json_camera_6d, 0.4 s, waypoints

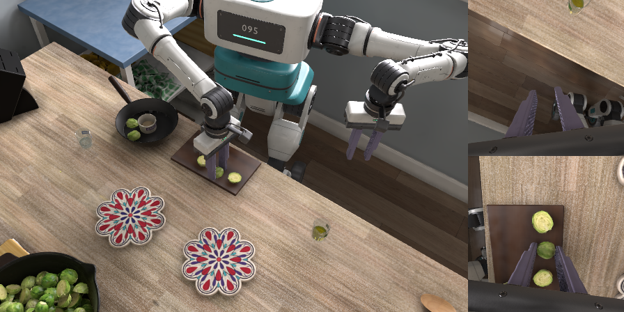R -47 40 1198, -3 64 77, -66 56 -49, 35. L 328 -5 1116, -3 64 77, -100 -5 0, 35. Base. Camera 978, 3 -63 -77
{"right": {"position": [-0.047, 0.040, 1.198], "rotation": [0.747, 0.527, -0.406, -0.664, 0.564, -0.490], "gripper": 0.035}, "left": {"position": [0.328, -0.005, 1.116], "rotation": [-0.035, 0.771, -0.636, -0.999, -0.047, -0.001], "gripper": 0.035}, "base": [0.000, 0.000, 0.000]}

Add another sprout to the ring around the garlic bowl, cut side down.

{"right": {"position": [-0.046, 0.036, 1.194], "rotation": [0.741, 0.532, -0.410, -0.671, 0.560, -0.486], "gripper": 0.035}, "left": {"position": [0.328, -0.005, 1.116], "rotation": [-0.035, 0.771, -0.636, -0.999, -0.047, -0.001], "gripper": 0.035}, "base": [0.000, 0.000, 0.000]}
